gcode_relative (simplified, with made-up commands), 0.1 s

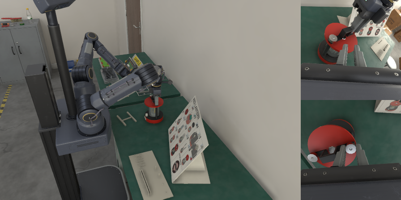R 486 -11 165, 1 1 -100, -20 -98 -1, 23. L 423 109 203, 45 -79 -41, -66 -60 44, 14. Base. Camera 59 -1211 983, 26 81 -53, 95 -31 -1

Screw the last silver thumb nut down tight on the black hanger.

T1 G91 G1 X0.0 Y0.0 Z0.0 A0.0 B0.0 C-12.9 S15.8
T2 G91 G1 X0.5 Y-1.2 Z-0.9 A-3.7 B6.7 C3.3 S14.0
